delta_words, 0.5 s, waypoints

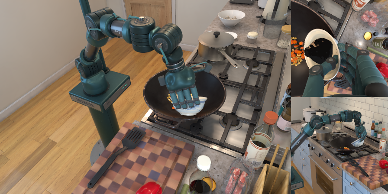R 97 537 554, 25 96 -15, -8 -13 -99, 0, tips 0 -8 144, 35 2 144, 12 7 146, -12 7 146, -35 -1 144. Camera 1655, -7 66 75, 99 10 0

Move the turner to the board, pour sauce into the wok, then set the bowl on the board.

R right 5 up 1 away 2 tipnear 2 ccw 3t500522487i500497499m500489496r500488495l500495497
